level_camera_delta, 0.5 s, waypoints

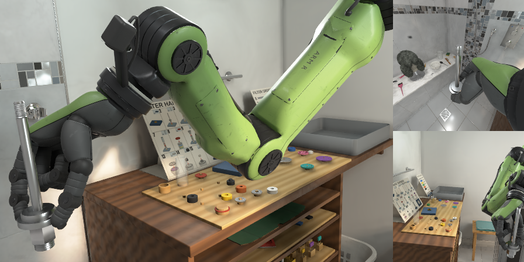R -169 146 335, -19 87 -46, -92 0 39, 22, tips 15 22 124, 15 72 125, 6 45 63, -10 43 55. Base. Camera 427, -1 21 98, 100 6 0

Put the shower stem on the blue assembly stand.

R501499501500500500485t502520495i503481495m500500500r500500500 B359500500
